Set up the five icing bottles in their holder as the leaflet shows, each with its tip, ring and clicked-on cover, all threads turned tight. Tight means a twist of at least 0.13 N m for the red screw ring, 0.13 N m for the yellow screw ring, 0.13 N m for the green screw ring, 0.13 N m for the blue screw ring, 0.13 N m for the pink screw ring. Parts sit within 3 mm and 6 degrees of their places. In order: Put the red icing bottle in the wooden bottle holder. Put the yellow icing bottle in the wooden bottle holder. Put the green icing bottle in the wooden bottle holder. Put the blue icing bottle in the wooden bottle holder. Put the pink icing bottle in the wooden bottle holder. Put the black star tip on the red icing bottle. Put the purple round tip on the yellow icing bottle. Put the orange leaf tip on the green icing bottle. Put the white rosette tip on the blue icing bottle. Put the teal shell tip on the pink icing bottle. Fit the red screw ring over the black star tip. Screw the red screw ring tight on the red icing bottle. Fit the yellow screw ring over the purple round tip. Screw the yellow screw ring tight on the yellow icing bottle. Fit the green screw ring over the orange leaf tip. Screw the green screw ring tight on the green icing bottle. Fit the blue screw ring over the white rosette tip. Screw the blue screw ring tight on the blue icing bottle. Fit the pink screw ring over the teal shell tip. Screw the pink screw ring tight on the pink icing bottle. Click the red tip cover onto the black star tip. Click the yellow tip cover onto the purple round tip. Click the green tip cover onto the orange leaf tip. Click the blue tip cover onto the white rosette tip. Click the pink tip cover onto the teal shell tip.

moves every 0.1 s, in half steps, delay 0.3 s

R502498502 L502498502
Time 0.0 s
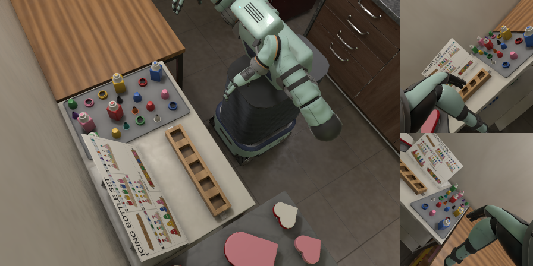C564 R502701477500600500416500446080t513490603i518589604m503590605e499698548 L547723403500600500584500554081t513510603i518411604m503410605e611704361

hold
R502498500
Re496498500 L502498500e500498498
Le502494498
R502498502e498492506 L502498502e502492498
Re498492506 Le502492498
Re498490506 Le504490498
Re498488508 Le504488498
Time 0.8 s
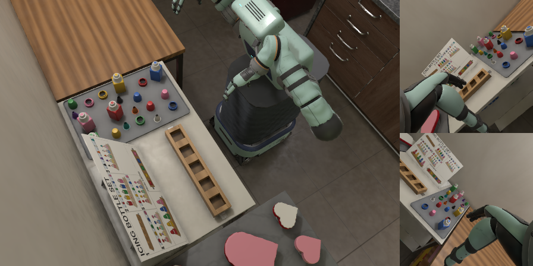C564 R502701477500600500416500446080t513490603i518589604m503590605e499697548 L547723403500600500584500554081t513510603i518411604m503410605e612703361

Re499484510 Le506484498
Re501482512 Le506482498
Re503480514 Le506480500
Re503480514 Le506480500
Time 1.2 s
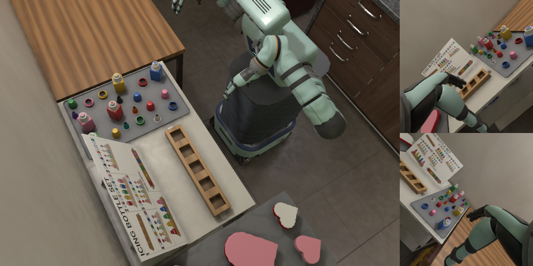C564 R501702477500600500416500446080t513490603i518589604m503590605e499695550 L546723403500600500584500554081t513510603i518411604m503410605e613700361

Re503476514 L500500500e508478500
R500500500e505474514 Le508476500
Re507472516 Le506476500
Re507472514 Le506476500
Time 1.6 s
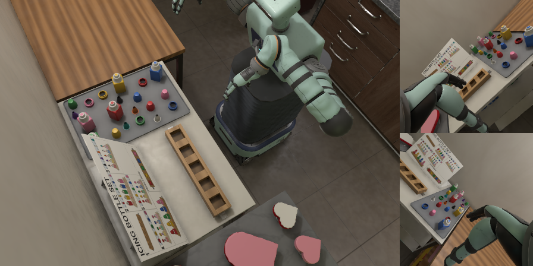C564 R502701477500600500416500446080t513490603i518589604m503590605e500690554 L547723403500600500584500554081t513510603i518411604m503410605e615695361

Re507470514 Le506476502
Re507470512 Le504476502
Re507470512 Le504478502
Re507470510 Le504480502
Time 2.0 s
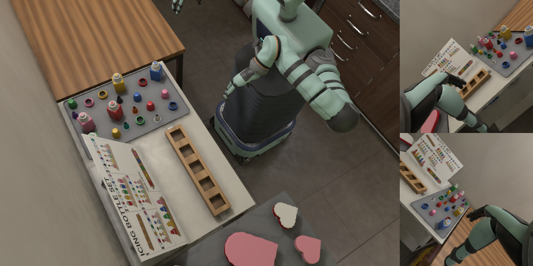C564 R501702477500600500416500446080t513490603i518589604m503590605e502683557 L547724403500600500584500554081t513510603i518411604m503410605e617689362

Re504472508 Le502480502
Re504470508 Le502478502
Re506468508 Le502478502
Re506470506 L504498502e502482502
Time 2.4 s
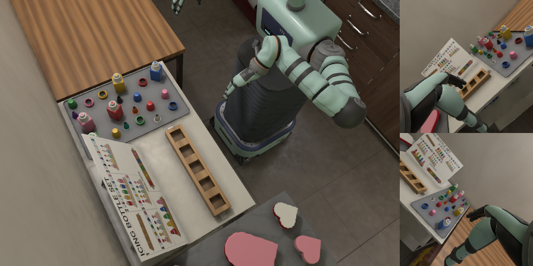C564 R501702477500600500416500446080t513490603i518589604m503590605e504676560 L546724403500600500584500554081t513510603i518411604m503410605e619684362

R502496502e504474504 Le502484502
Re502474504 Le502484502
Re502470504 Le502482504
Re504468502 Le500482504
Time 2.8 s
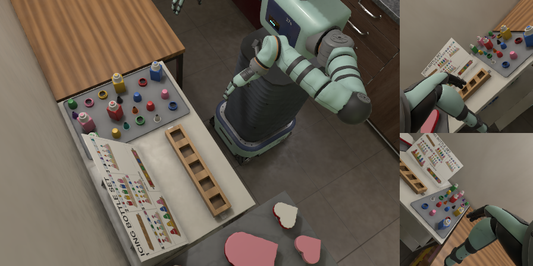C564 R501702477500600500416500446080t513490603i518589604m503590605e506669562 L547724403500600500584500554081t513510603i518411604m503410605e620678363

R504498502e502472502 Le500484504
Re502474500 L502496502e500484504
Re502476500 Le500486504
Re500478500 Le502488504
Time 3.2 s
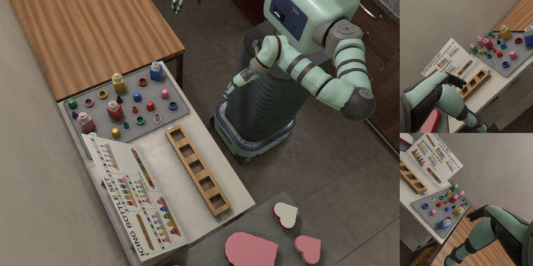C564 R501702477500600500416500446080t513490603i518589604m503590605e507663563 L547724403500600500584500554081t513510603i518411604m503410605e620674364

Re500476500 L502496500e502486504
Re500474498 Le502484504
R504496502e500476498 Le500486504
Re500478498 Le500488504
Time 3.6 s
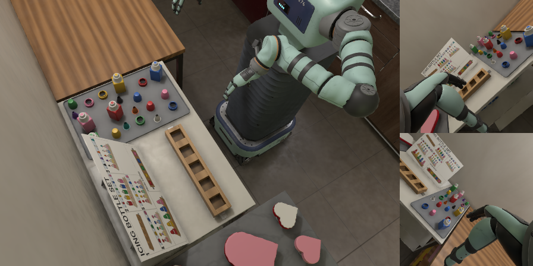C564 R501702477500600500416501446080t513490603i518589604m503590605e507657564 L547724403500600500584500554081t513510603i518411604m503410605e620671364

Re500482498 Le500488504
Re500484498 Le500490504
Re498488498 Le500492504
L502494502
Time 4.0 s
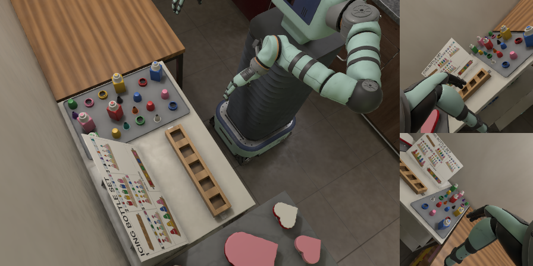C564 R502701477500600500416500446080t513490603i518589604m503590605e507651563 L547724403500600500584500554081t513510603i518411604m503410605e621667365

Re500490498 Le500494502
R502496502e500490498 Le500496502
Re500490498
L502496500
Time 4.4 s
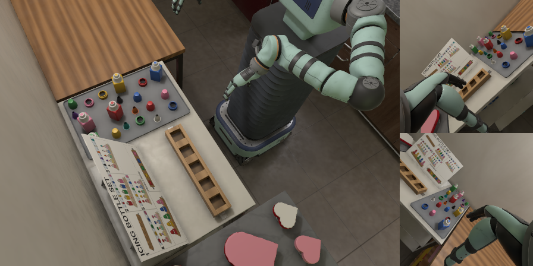C564 R501701477500600500416500446080t513490603i518589604m503590605e507648563 L547723403500600500584500554081t513510603i518411604m503410605e621665366

Re500498498 Le500498500
hold
hold
hold
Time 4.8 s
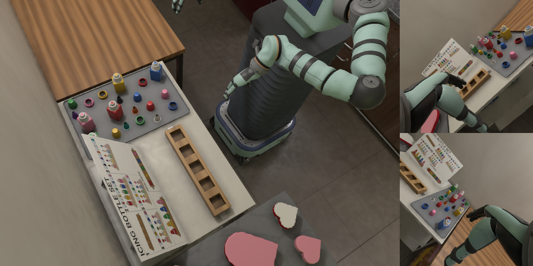C564 R502701477500600500416500446080t513490603i518589604m503590605e507647563 L547724403500600500584500554081t513510603i518411604m503410605e621664366

B501500502
B506502509
B514505521
B522507533
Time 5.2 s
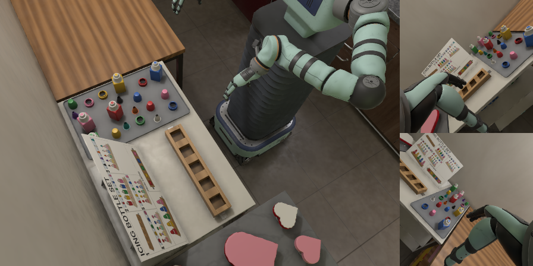C564 R501701477500600500416500446080t513490603i518589604m503590605e507646563 L547724403500600500584500554081t513510603i518411604m503410605e621664366

B529509544
B535512553
B540515561
B545517568
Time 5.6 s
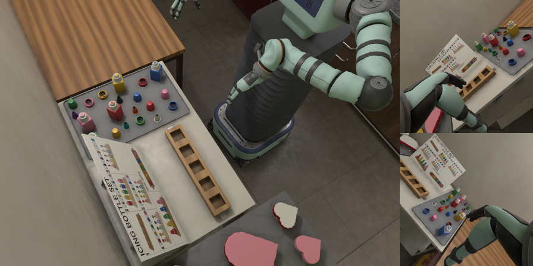C564 R500701467500600500419500441080t513490603i518589604m503590605e499647551 L549723396500600500581500559081t513510603i518411604m503410605e625664362

B547517573
B548518575
B549518575
B548518572
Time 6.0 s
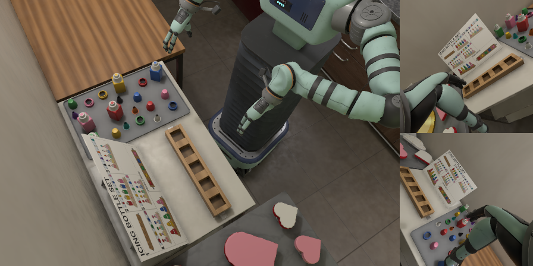C564 R495701429500600500432500427080t513490603i518589604m503590605e480646513 L557723369500600500568500573081t513510603i518411604m503410605e639664351

B545517568
B541515563
B535512555
B529510545
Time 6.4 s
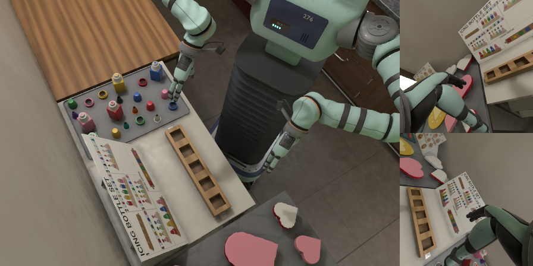C564 R501701384500600500450501413080t513490603i518589604m503590605e467646463 L575723339500600500550500587081t513510603i518411604m503410605e658664341

B522508534
B515505522
B507502510
hold
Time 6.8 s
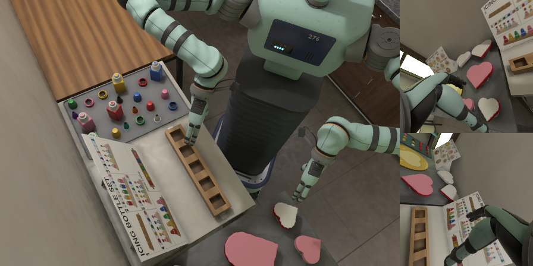C564 R512701351500600501466501406080t513490603i518589604m503590605e464646424 L593724320500600501534500594081t513510603i518411604m503410605e674664336

hold
hold
hold
hold
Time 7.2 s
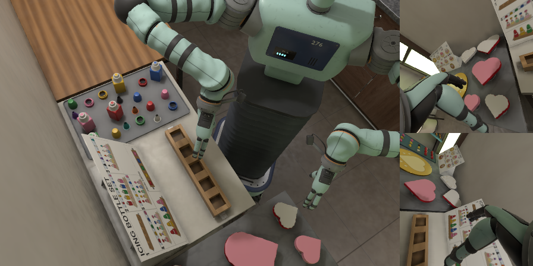C564 R515701344500600501470500405080t513490603i518589604m503590605e465646415 L597723316500600500530500595081t513510603i518411604m503410605e678664335

hold
hold
hold
hold
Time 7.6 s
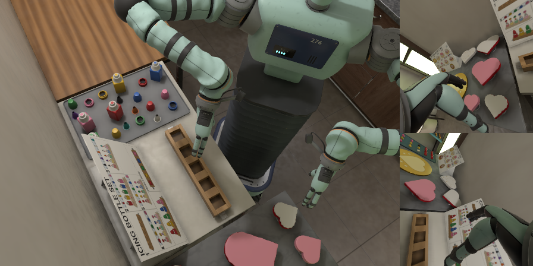C564 R515701345500600500470500405080t513490603i518589604m503590605e465646414 L597723317500600500530500595081t513510603i518411604m503410605e678664335

R502498504500500498500
R510504503502500492500
R522508507505502484500
R537512510508504473500
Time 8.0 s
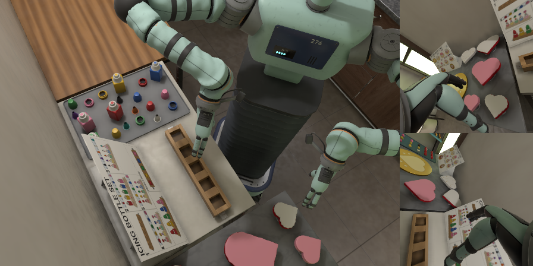C564 R515701345500600500470500405080t513490603i518589604m503590605e465646415 L597723317500600500530500595081t513510603i518411604m503410605e678664335

R549516515514504463500
R559514520515506451500
R570508524518512441500
R580498525524516430500
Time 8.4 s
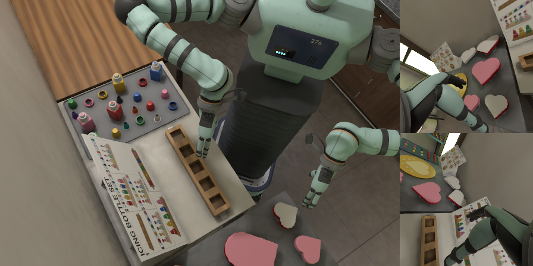C564 R520704346513599504469508405080t513490603i518589604m503590605e464649414 L597723316500600500530500595081t513510603i518411604m503410605e678664335

R584484523527520420500
R581466519533526412500
R573446512538532404500
R556426501544538395500
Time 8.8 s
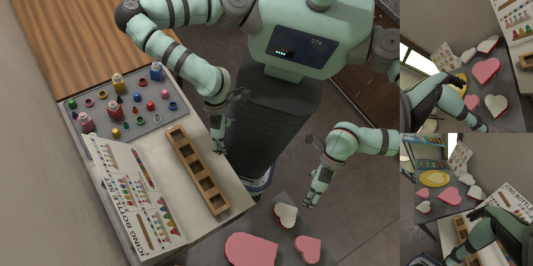C564 R537705351554583515470535411080t513490603i518589604m503590605e463657414 L597723317500600500530500595081t513510603i518411604m503410605e678664335

R529408488549544387500
R492400470555550382500e499578542
R449402455561554378500e501576550
R404414444565558374500e506580560
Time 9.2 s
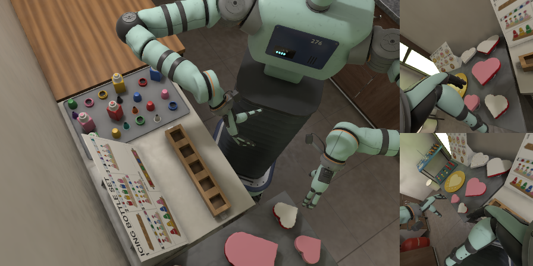C564 R554692353597522511491573432080t513490603i518589604m503590605e462671417 L597723316500600500530500595081t513510603i518411604m503410605e678664335

R360440440568560370500e510580570
R322474447568562368500e515574577
R295516462568562368500
R281558489566562366500
